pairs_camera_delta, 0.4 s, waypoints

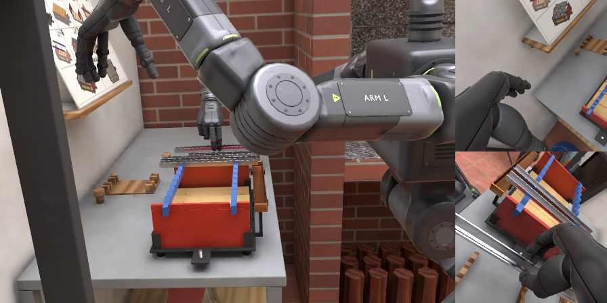R -33 -20 1359, 5 93 37, -3 37 -93, 16, tips 15 30 124, 23 61 126, 7 61 125, -10 43 56, -22 41 51. L -177 -137 746, 16 88 45, 88 8 -46, 96, tips 15 12 123, 21 -106 124, 4 -106 125, -13 -107 122, -28 -104 102. Base. Camera 1364, -5 -95 -31

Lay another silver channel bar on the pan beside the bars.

R: position x=-18 y=-19 z=-145 rotation rx=-0.1 ry=+0.0 rz=+0.0 grip=-15 thumb thumb_x=+3 thumb_y=+30 thumb_z=-12 index index_x=-2 index_y=-16 index_z=-6 middle middle_x=-1 middle_y=-14 middle_z=-6 ring ring_x=+0 ring_y=+0 ring_z=+0 little little_x=+0 little_y=+0 little_z=+0 | L: position x=+0 y=+0 z=+0 rotation rx=-0.1 ry=+0.0 rz=+0.0 | base forward=+0 left=+0 turn_left=+0.0
